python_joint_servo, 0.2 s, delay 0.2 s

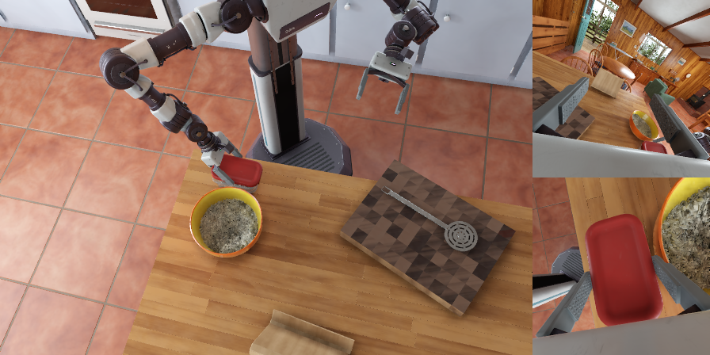R joints 38 97 -101 124 -3 -12 -133, 275 -394 89, 39 27 -88, 71 -70 10, 97. L joints 29 29 -18 137 -50 -31 -92, 502 4 429, 63 -78 -7, -74 -62 25, 104. Torso joints 933. Camera 1129 -603 1679, -43 16 -89, 51 85 -9
right.servo_j([0.663, 1.685, -1.761, 2.165, -0.058, -0.209, -2.327])
right.gripper.move(0.097)
left.servo_j([0.512, 0.504, -0.318, 2.395, -0.873, -0.544, -1.599])
left.gripper.move(0.104)
torso.move(0.933)

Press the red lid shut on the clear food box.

right.servo_j([0.647, 1.690, -1.785, 2.144, -0.011, -0.174, -2.349])
right.gripper.move(0.085)
